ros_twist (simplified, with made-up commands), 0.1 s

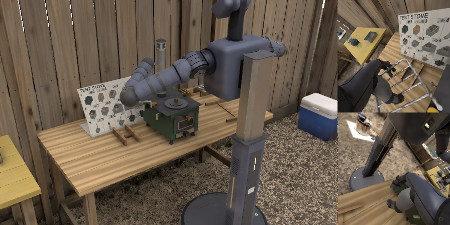R 318 -220 1026, -2 0 -100, -64 77 1, 32, tips 15 23 124, 24 70 125, 6 70 125, -10 40 66, -22 39 59. L 442 337 996, -4 -16 -99, -47 -87 16, 65, tips 15 -2 124, 24 -87 124, 6 -77 123, -10 -43 56, -22 -42 51. Base. Camera -1136 1202 1836, 73 -51 -46, -57 -82 1

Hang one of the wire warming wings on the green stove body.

right_twist: {linear: {x: 0.000, y: 0.000, z: 0.000}, angular: {x: 0.00, y: 0.00, z: 0.00}}
right_gripper: {position: 0.032}
right_thumb: {thumb_x: 0.000, thumb_y: 0.000, thumb_z: 0.000}
right_index: {index_x: 0.000, index_y: 0.000, index_z: 0.000}
right_middle: {middle_x: 0.000, middle_y: 0.000, middle_z: 0.000}
right_ring: {ring_x: 0.000, ring_y: 0.000, ring_z: 0.000}
right_little: {little_x: 0.000, little_y: 0.000, little_z: 0.000}
left_twist: {linear: {x: -0.022, y: -0.003, z: -0.014}, angular: {x: 0.01, y: -0.04, z: 0.73}}
left_gripper: {position: 0.050}
left_thumb: {thumb_x: 0.000, thumb_y: 0.000, thumb_z: 0.000}
left_index: {index_x: 0.000, index_y: 0.000, index_z: 0.000}
left_middle: {middle_x: 0.000, middle_y: 0.000, middle_z: 0.000}
left_ring: {ring_x: 0.000, ring_y: 0.000, ring_z: 0.000}
left_little: {little_x: 0.000, little_y: 0.000, little_z: 0.000}
cmd_vel: {linear: {x: 0.000, y: 0.000}, angular: {z: 0.00}}
